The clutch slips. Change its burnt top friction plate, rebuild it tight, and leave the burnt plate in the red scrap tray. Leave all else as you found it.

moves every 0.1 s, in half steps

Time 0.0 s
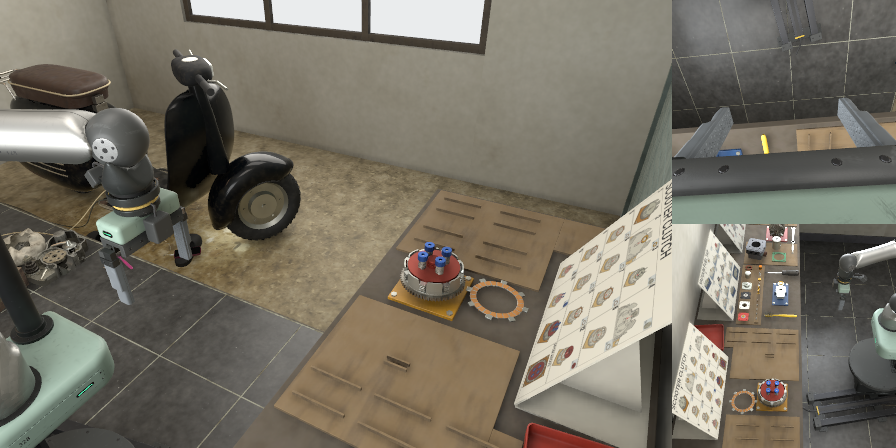C534 R429625402500600500550500586110e339574411

hold
R500498500
R500490500e500490500
R500482500e500480500
R500474500e500472500
R500466500e500466500
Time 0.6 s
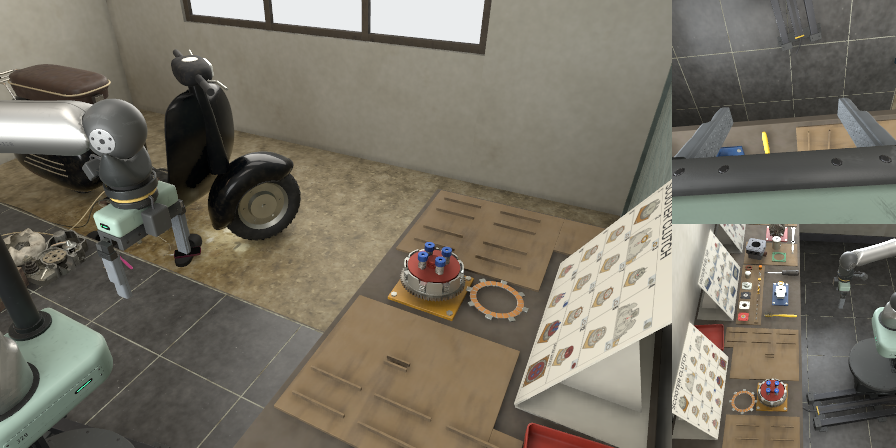C534 R429621402500600500550500586110e339570411

R500458500e500460500
R500450500e502458499
R500450500e502458499
R500456500e500460500
R500462500e500460500
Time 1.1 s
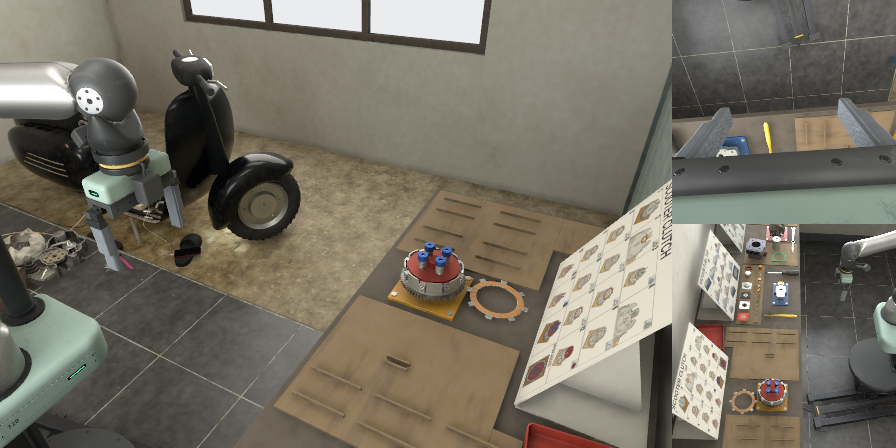C534 R429608402500600500550500586110e340559411

R500462500e500460500
R500460500e500460500
R500458500e500460500
R500460500e500460500
R500460500e500460500
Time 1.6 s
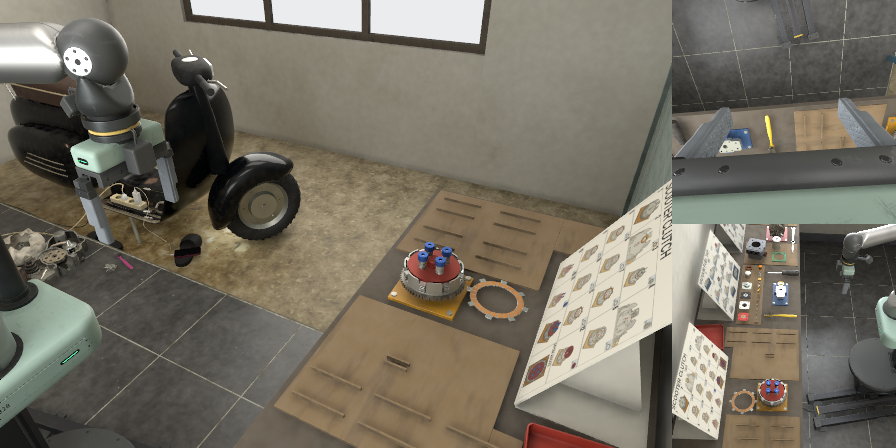C534 R429597402500600500550500586110e340548411

R500462500e500460500
R500462500e500460500
R500460500e500460500
R500460500e500460500
R500462500e500460500
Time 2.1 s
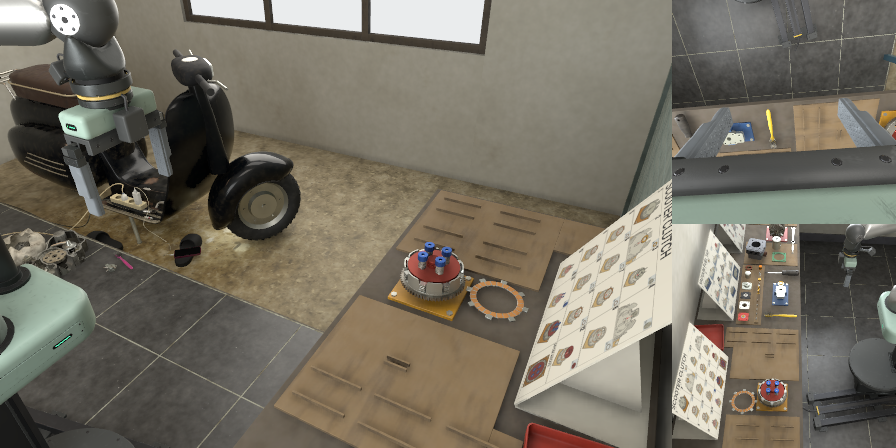C534 R429586402500600500550500586110e340537411

R500460500e500460500
R500458500e500460500
R500460500e500460500
R500462500e500460500
R500462500e500460500
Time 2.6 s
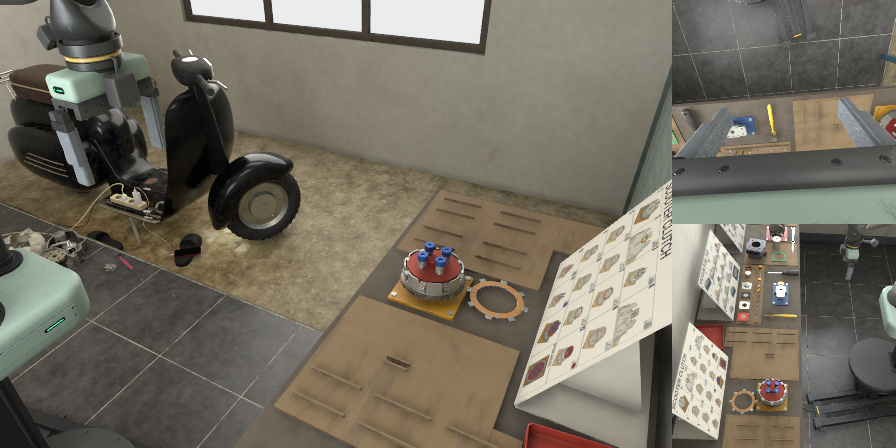C534 R429576402500600500550500586110e340525411

R500460500e500460500
R500460500e500460500
R499460498e500460500
R500462500e500460500
R500468500e498460501
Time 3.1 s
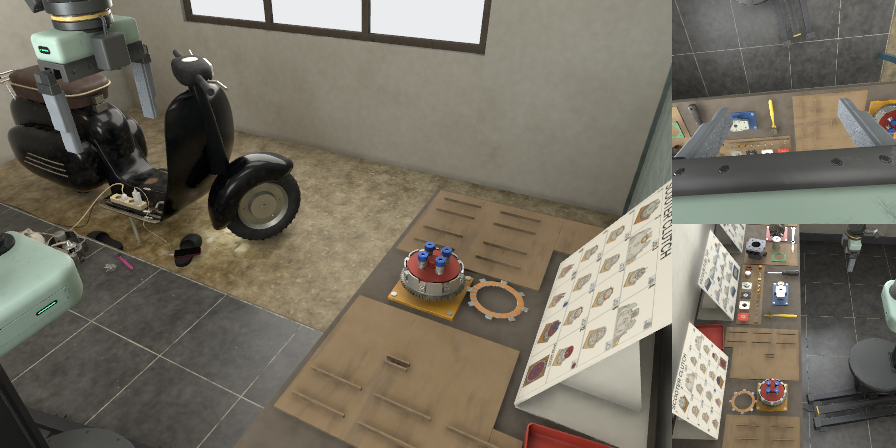C534 R429564402500600500550500586110e340514411

R500478500e498464501
R500486500e500480500
hold
hold
hold
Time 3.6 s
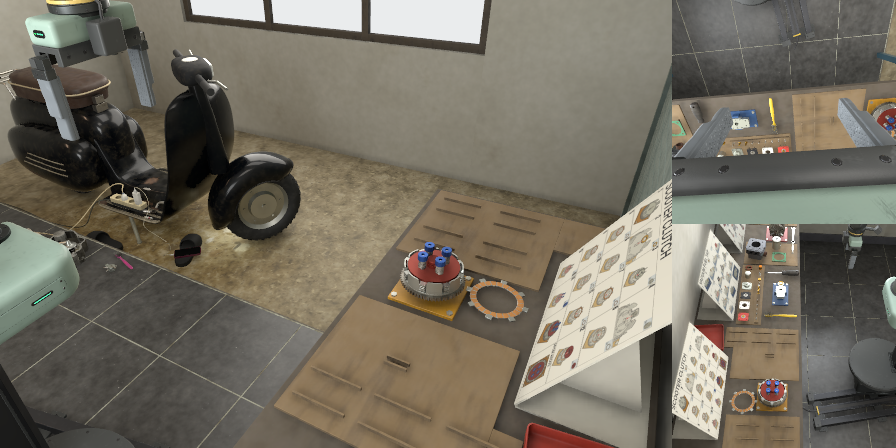C534 R429560402500600500550500586110e339509411

hold
B500500501
B503500506
B508500515
B514500526
B519500537
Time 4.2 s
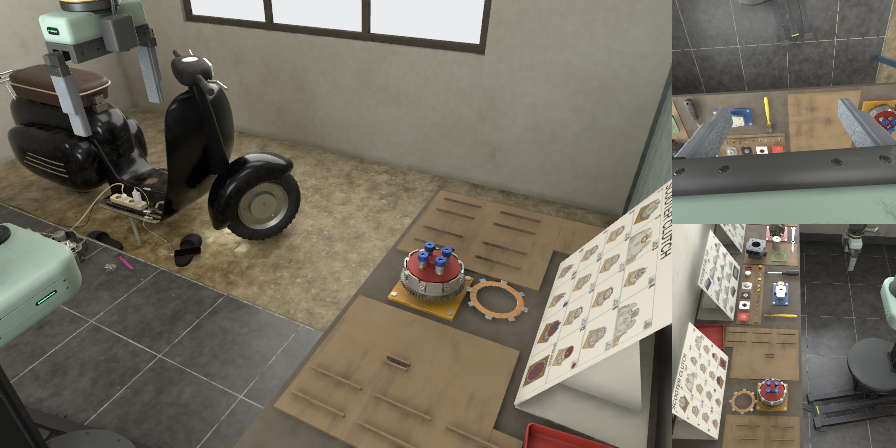C534 R433560405500600500546500589110e343509410

B524499546
B528498554
B532496560
B536494566
B539493572
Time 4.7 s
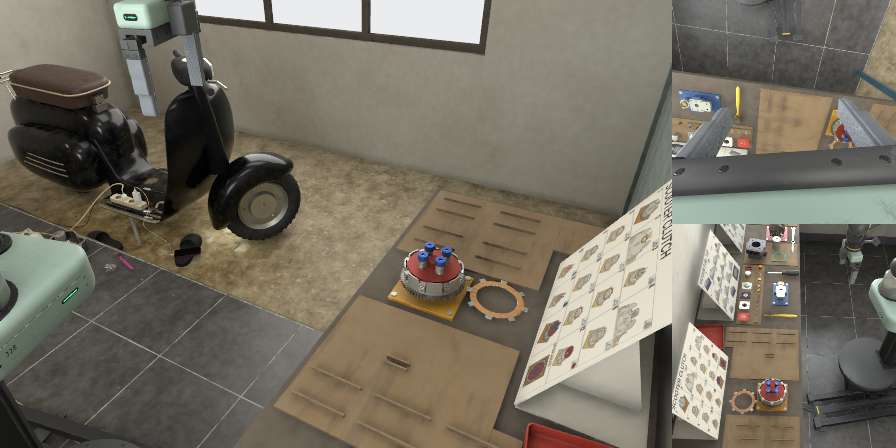C534 R447560422500600500526500596110e358509407

B540490575
B540486577
B539484577
B538483576
B536481574
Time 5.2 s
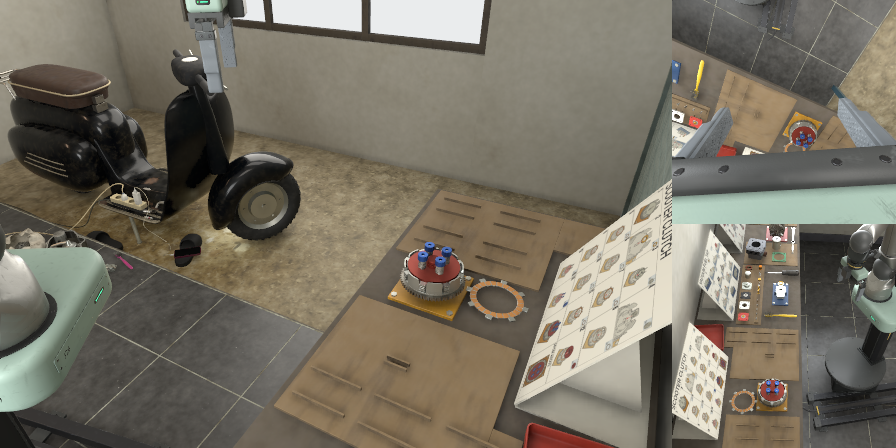C534 R458560441500600500500500600110e378509402

B533479571
B529480565
B524481559
B519482551
B516485542
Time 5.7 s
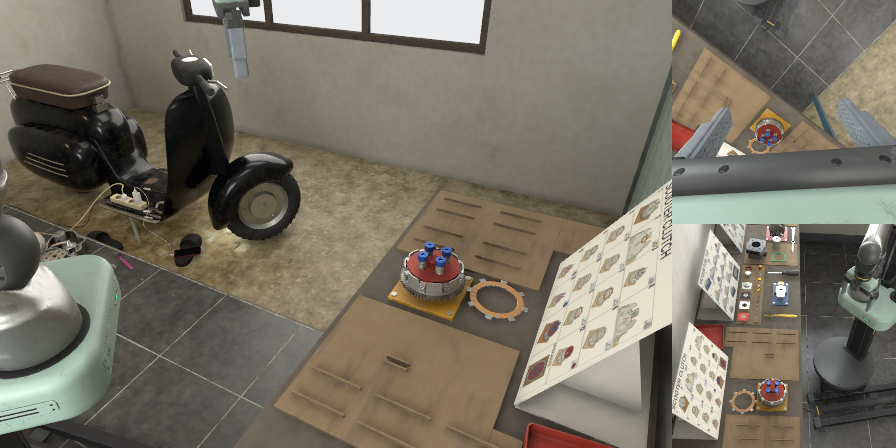C534 R460560457500600500473500596110e392509398

B509491534
B502498524
B499501513
hold
hold
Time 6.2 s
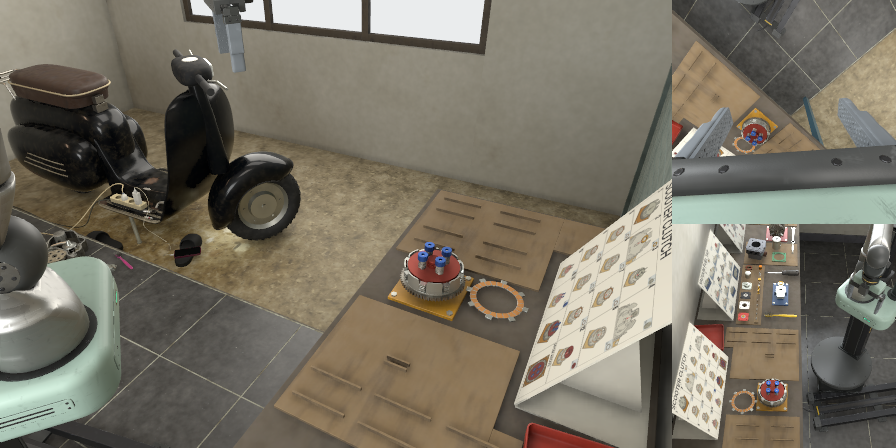C534 R457560463500600500465500594110e394509399

hold
hold
hold
R528502496
R559502490
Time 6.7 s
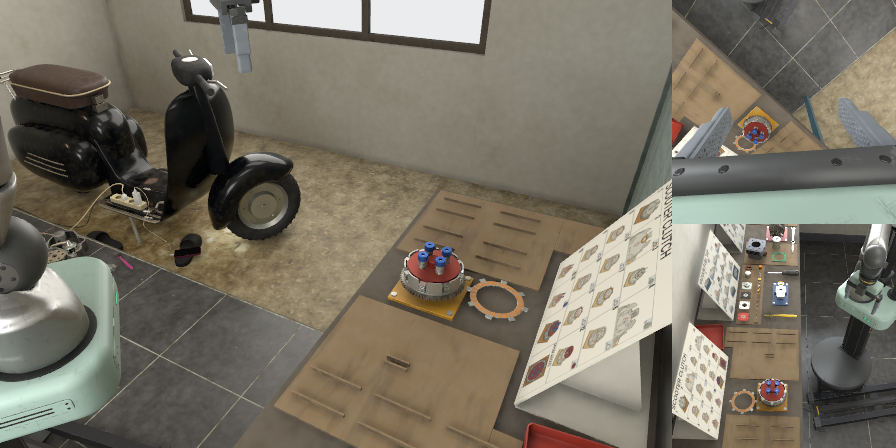C534 R460560462500600500465500594110e395510399

R583506485
R597510484
R607516482
R611520480
R608524480500498500500
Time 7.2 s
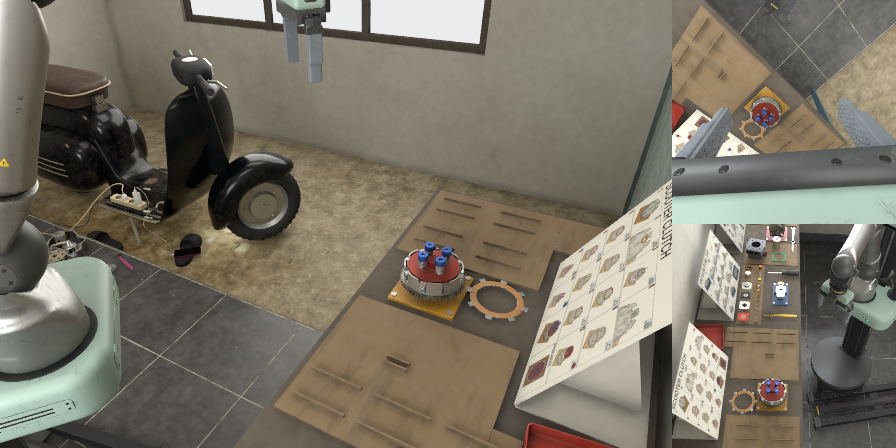C534 R487564457500600500465500594110e414515405

R606528481
R606536481
R603542483
R598552486
R592562484
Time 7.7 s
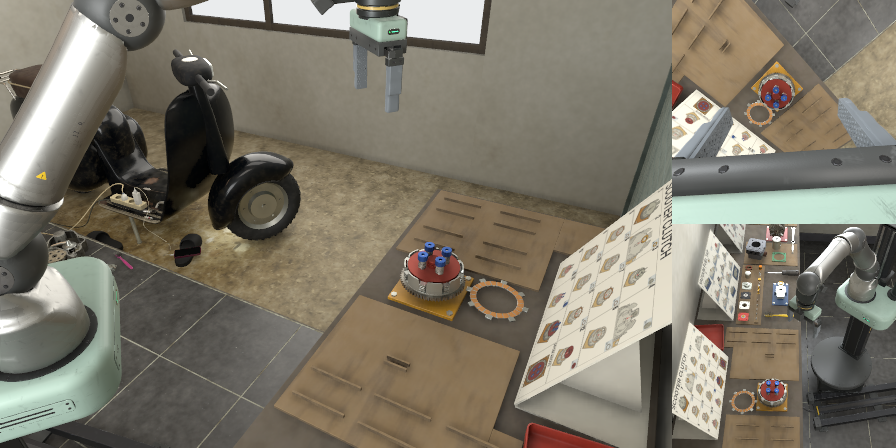C534 R519576452499600500464500593110e438528410

R583574485
R574582488501498497500
R553586493
R534584495
R517570497
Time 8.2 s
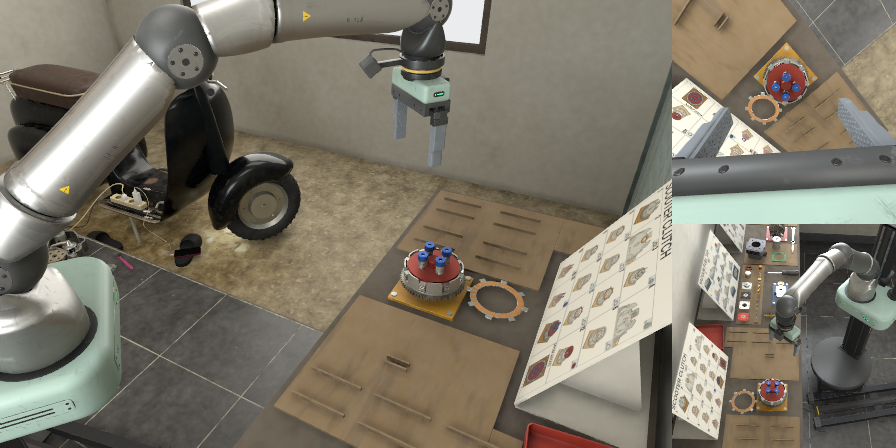C534 R534599449500600500463500593110e451541412

R508554498
R502528499
R500508500
hold
hold
R507524505500546500460
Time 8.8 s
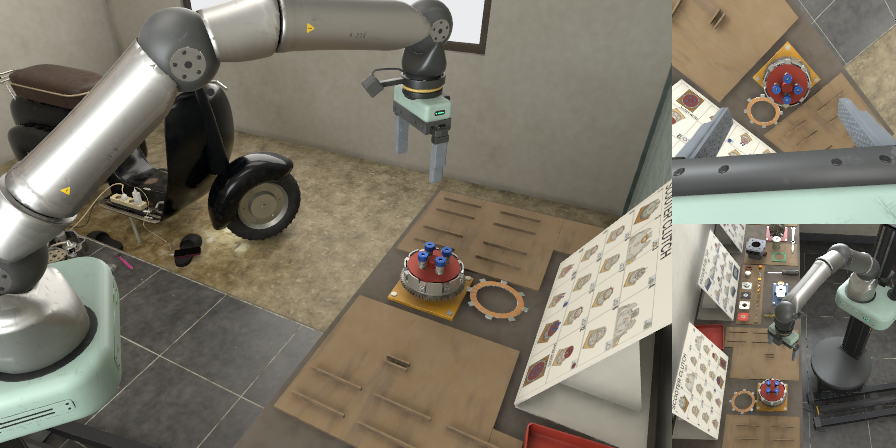C534 R535604449500600500463500593110e452542412

R512550509500592500460
R515564510500608500460
R514562508500610500460
R514562508500612500464
R512564509500614500500
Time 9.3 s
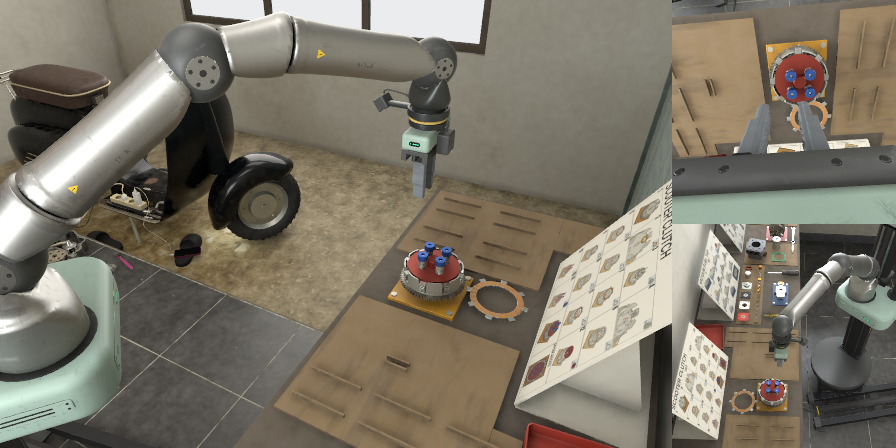C534 R538619451500600500549500587028e455549419

R510564506500614500500
R510564506500612500500
R510564506499612498500
R507564505499614498500
R504564502500614500500
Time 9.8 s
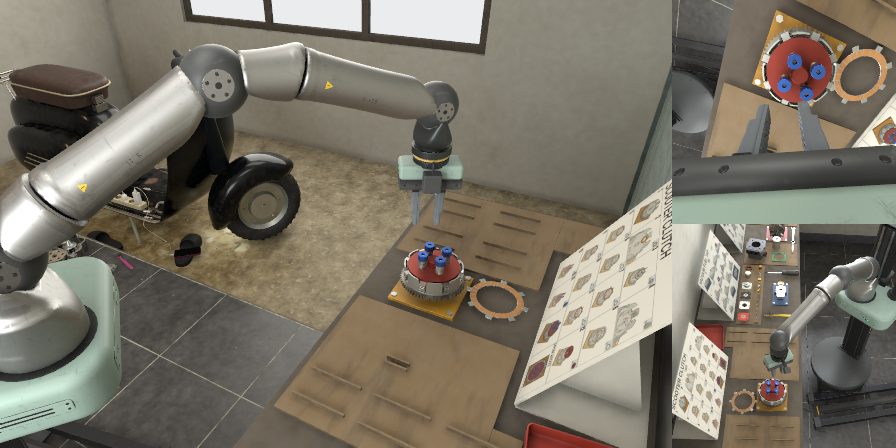C534 R541639453500600500599500485028e458558427

R503564501500612500500
R502556499499598498500e504524516
R500544500499578498500
R500524500500546500500
hold
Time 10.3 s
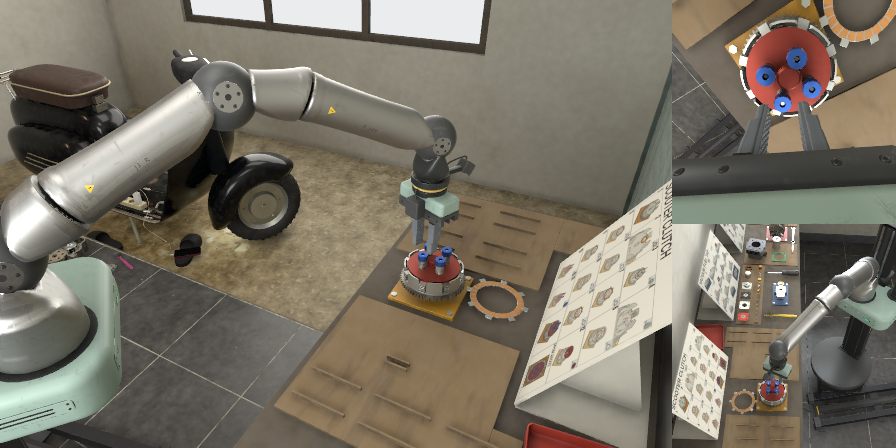C534 R541652453499600500557500418028e459564431

R500500500
hold
R500504500
R499518498
R497530499
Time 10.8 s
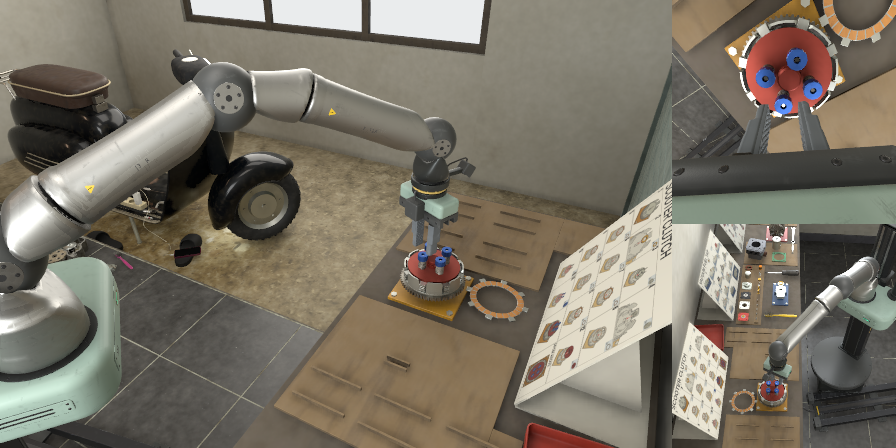C534 R541654453499600500557500418028e459565431

R498530501
R498520501
R500512500
R500506500502500499472
hold
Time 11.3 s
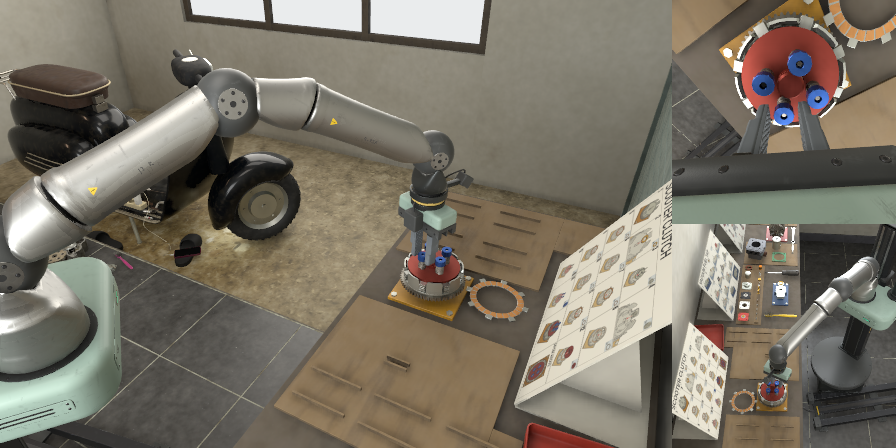C534 R541659453500600500557500418023e460567432

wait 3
R500500500500500500500
hold
hold
R500500500500450500500
R500500500500400500500
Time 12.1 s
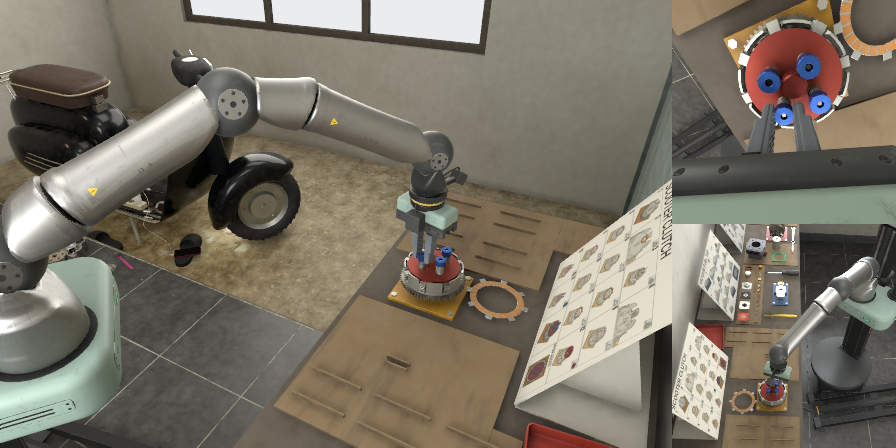C534 R541659453500600500577500436018e460566431

R500500500500386500500
R500500500500384500500
R500500500500384500500
R500500500500384500500
R502500499500384500500
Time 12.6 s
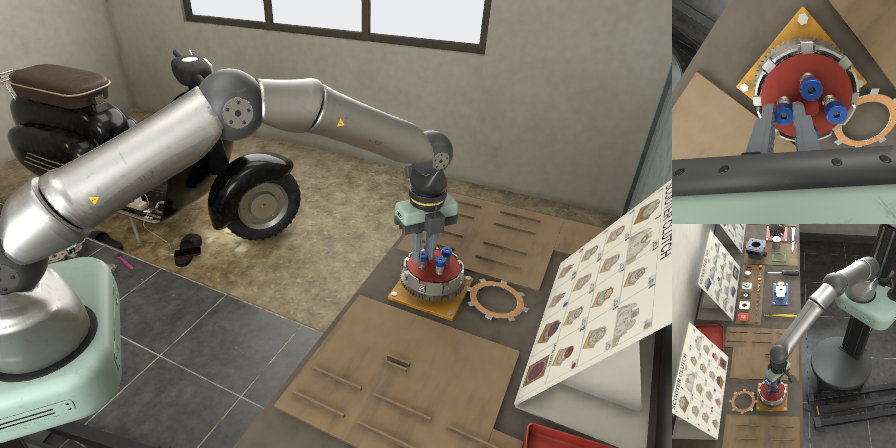C534 R541659453500600500591500542018e462565425

R502500499501384502500
R502500499501384502500
R500500500500384500500
R500500500500384500500
R502500499500384500500
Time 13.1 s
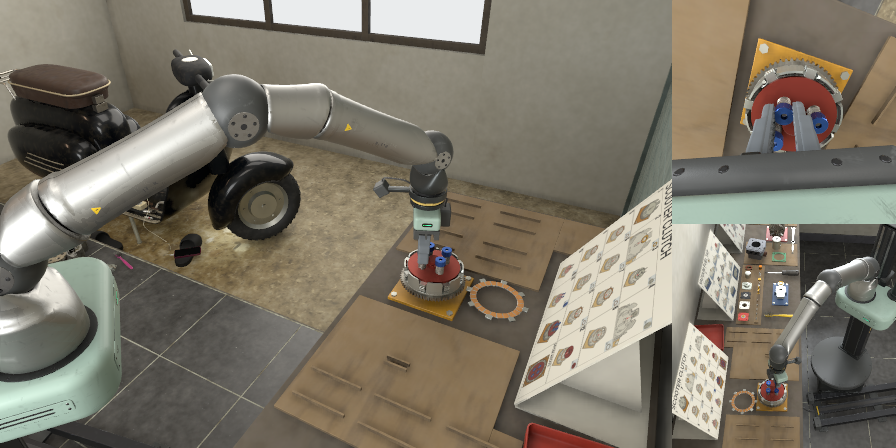C534 R541659453500600500502500600018e465565418

R502500499500384500500
R502500499500384500500
R500500500500384500500
R500500500500386500500
R500500500500386500500e514510471
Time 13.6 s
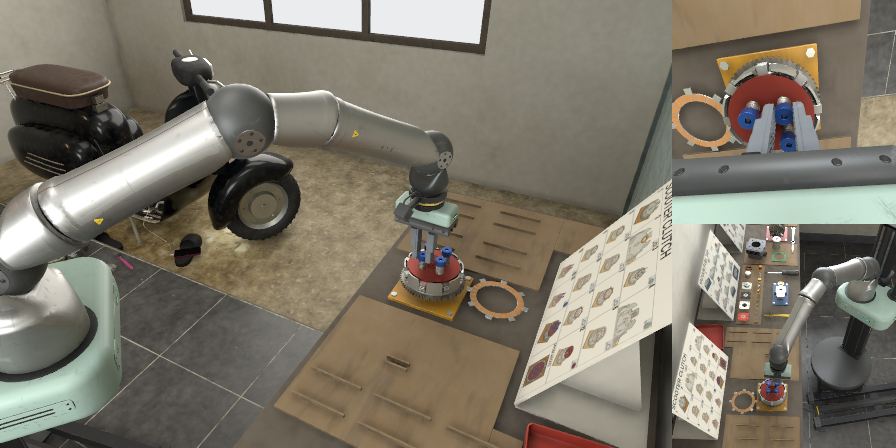C534 R541659453500600500411500545018e467566412

R500500500500384500500
R500500500500382500500
R500500500500384500500
R500500500500384500500
R500500500500384500500
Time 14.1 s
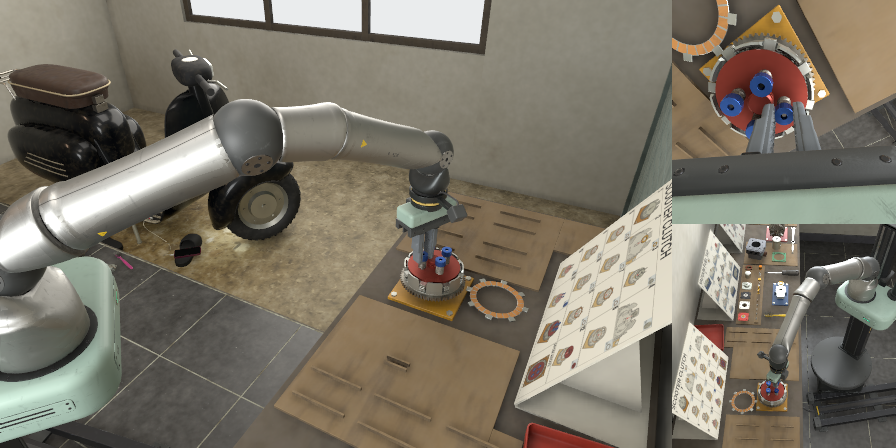C534 R541659453500600500421500439018e470569405

R500500500500384500500
R500500500500384500500
R500500500501384502500
R500500500501392502500
R500500500500434500500
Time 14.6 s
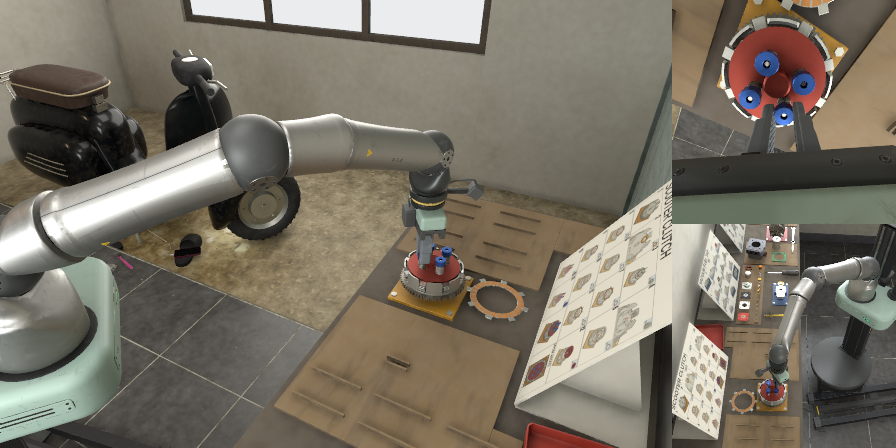C534 R541659453500600500513500401018e472573401

R500500500500478500500
hold
hold
R500500500500500500511
hold
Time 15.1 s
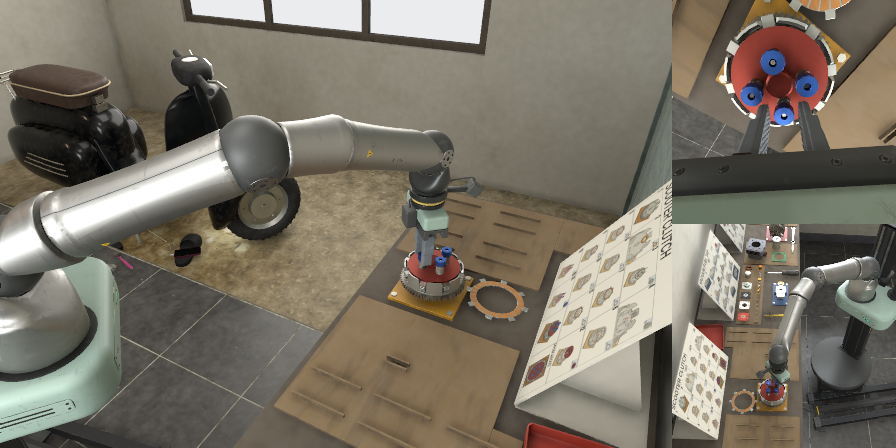C534 R541659453500600500517500402029e472573401

hold
hold
R500500500500510500500
R500500500500550500500
R500500500500594500500e495492507
R500500500500612500500
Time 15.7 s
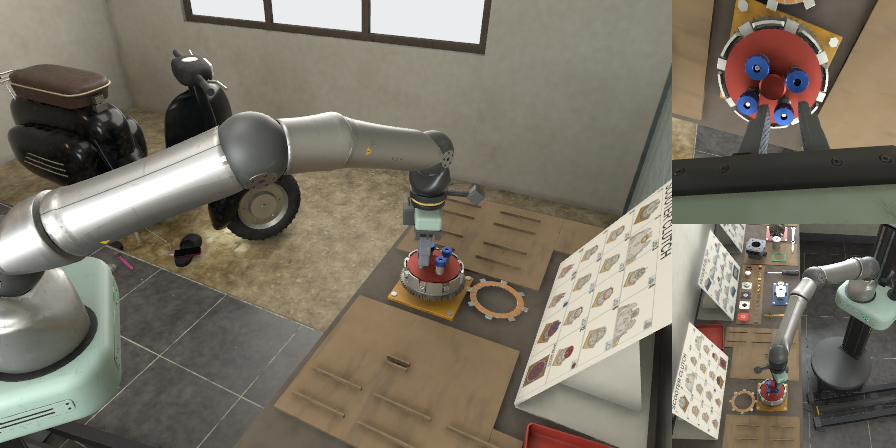C534 R541659453500600500490500400029e472572402

R500500500500616500500
R499500503500616500500
R498500501500616500500
R500498500500616500500
R500500500500616500500
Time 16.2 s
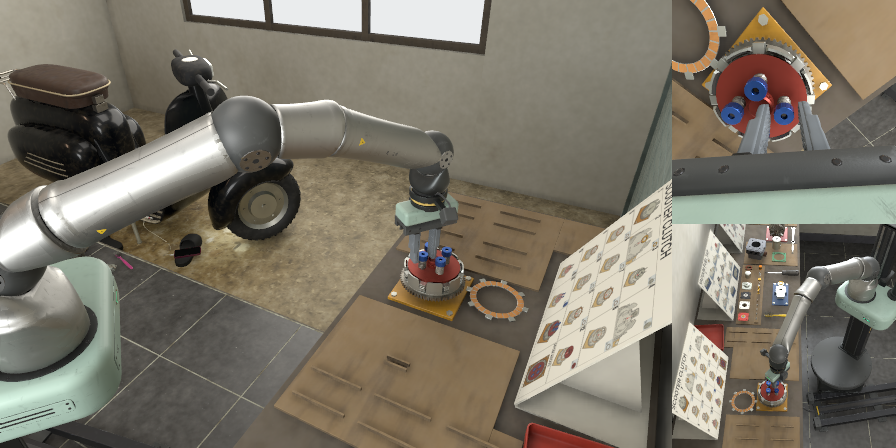C534 R541659453500600500403500476029e470568407

R500500500500616500500
R500500500500616500500
R500500500498616501500e492496518
R500500500498616501500
R502500499500616500500
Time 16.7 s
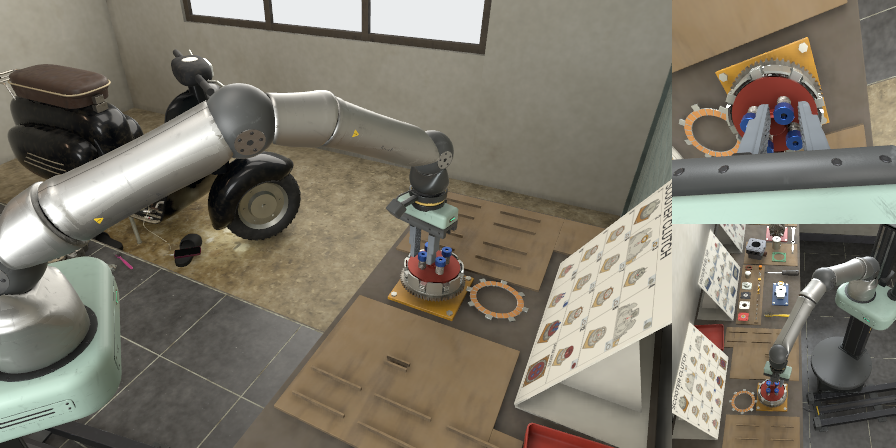C534 R541659453500600500437500578029e467566413

R500500500500616500500
R500500500500616500500
R500498500500616500500
R500500500500614500500
R500500500500616500500
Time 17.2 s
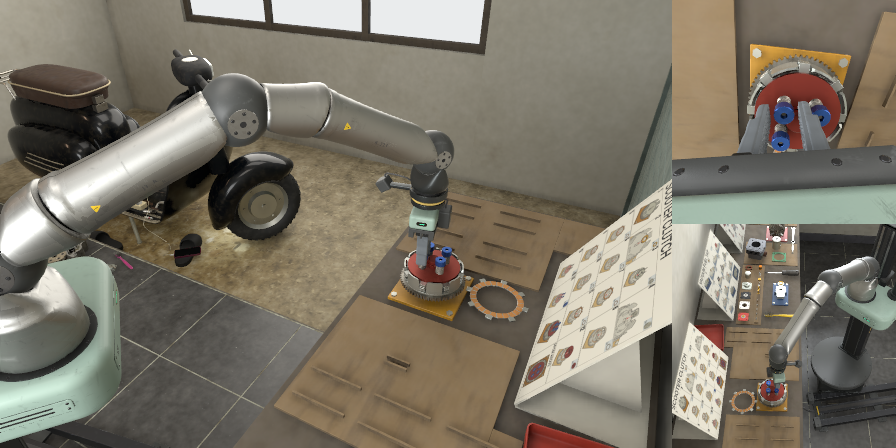C534 R541659453500600500542500591029e464565420

R500500500500616500500
R500500500500616500500
R500502500500616500500
R500500500500616500500
R500500500500616500500
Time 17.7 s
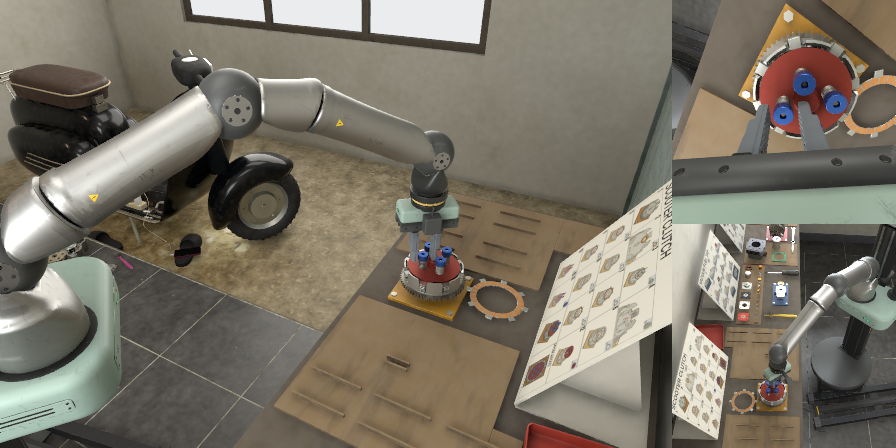C534 R541659453500600500600500501029e462565427

R500500500500616500500
R500500500500616500500
R500500500498608501500e493506516
R500500500498566501500
R500500500500520500471
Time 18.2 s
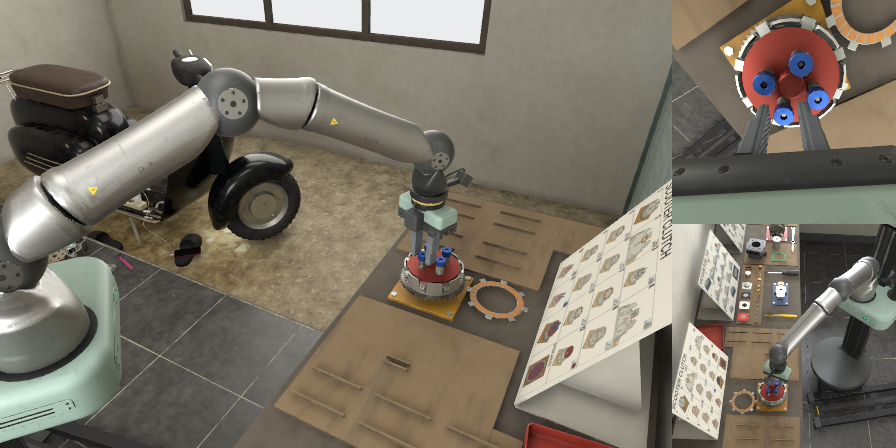C534 R541659453500600500560500420029e460567432

hold
hold
hold
R500500500500492500500
R500500500500450500500
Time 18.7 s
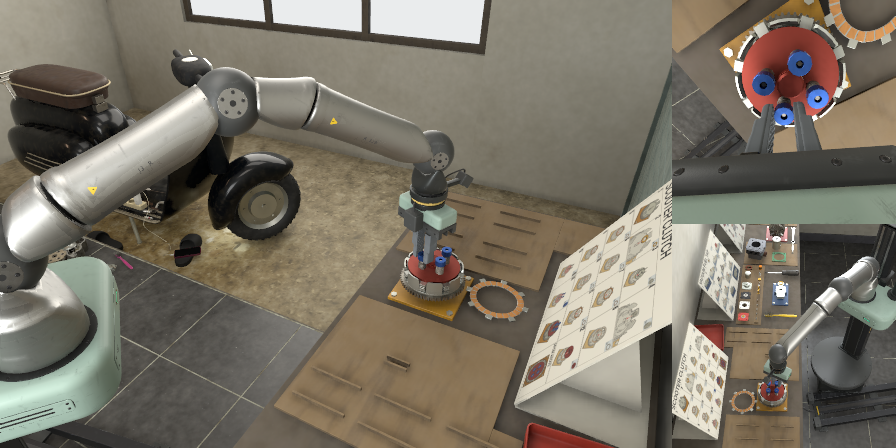C534 R541659453500600500559500419019e460567432

R500500500500406500500
R500500500500388500500
R500500500500384500500
R500500500500384500500
R500500500500384500500
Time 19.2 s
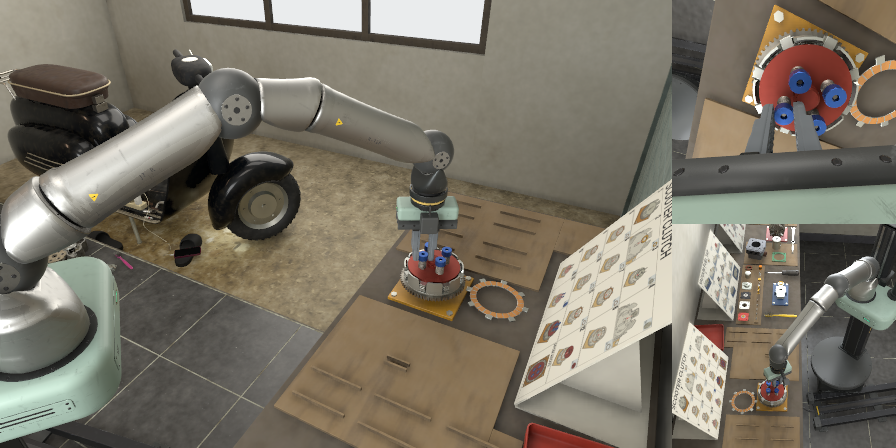C534 R541659453500600500600500509019e462565426

R502500499500384500500
R502500499502384499500
R502500499502384499500
R502500499500384500500
R502500499500384500500
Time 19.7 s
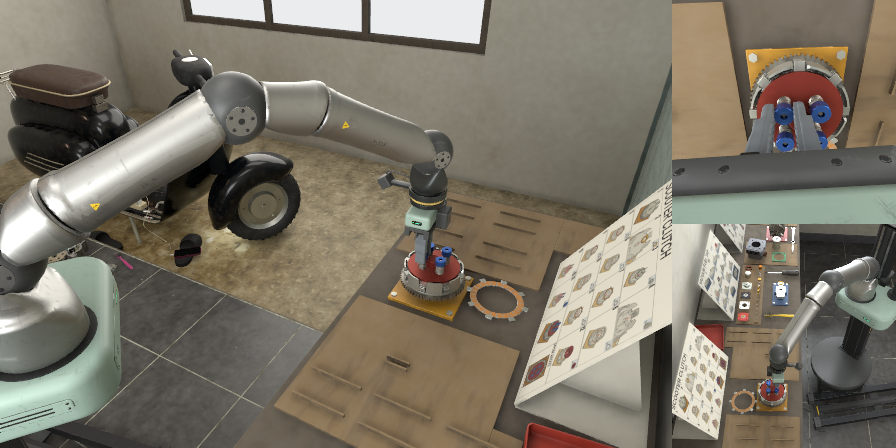C534 R541659453500600500534500594019e464565420

R502500499500386500500
R502500499500384500500
R502500499501384502500e513508470
R501500502501384502500
R501500502500384500500
